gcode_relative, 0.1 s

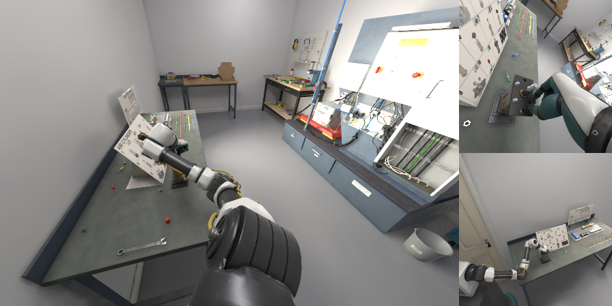R 434 -626 1037, 0 -3 -100, 17 -98 3, 3, tips 15 34 125, 16 59 126, 7 44 69, -10 42 61, -21 41 56. Base. Head -74 35. Camera 22 -91 1510, 21 -79 -58, -96 -27 1

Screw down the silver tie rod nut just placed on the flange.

G91 G1 X0.0 Y0.0 Z0.0 A0.0 B0.0 C0.0 S8.3
M100 (thumb) -1.4 -0.7 -0.4
M100 (index) 1.4 0.8 -0.3
